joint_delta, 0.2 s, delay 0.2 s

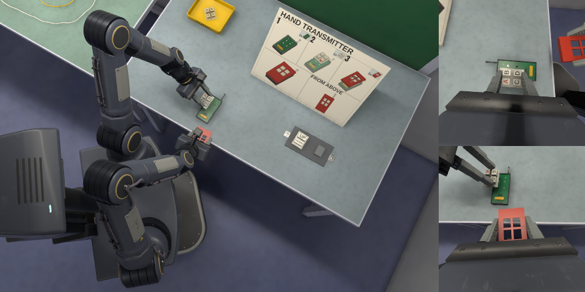R joints -87 60 -35 120 142 20 55, 313 189 69, 38 50 -78, 80 -61 -1, 56. L joints 51 20 6 124 42 31 48, 358 337 57, 41 -42 -81, -72 -70 0, 41. Torso joints 502. Base. Camera 308 -131 1348, 5 21 -98, 98 -21 0

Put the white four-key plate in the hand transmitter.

R500500500500500500500490 L489531528506540450486461 B500500500
